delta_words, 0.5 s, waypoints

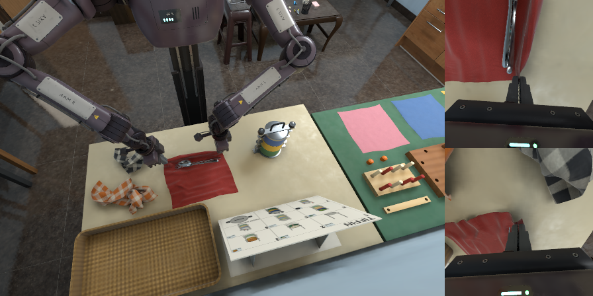R -240 793 403, 27 96 7, -24 0 97, 1. L -5 805 463, 0 100 0, -24 0 97, 2. Base. Camera 844, 1 86 51, 100 -1 0

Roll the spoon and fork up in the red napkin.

R right 8 up 11 near 21 tipnear 2 tipleft 10 close 1 L right 5 up 9 near 17 close 2
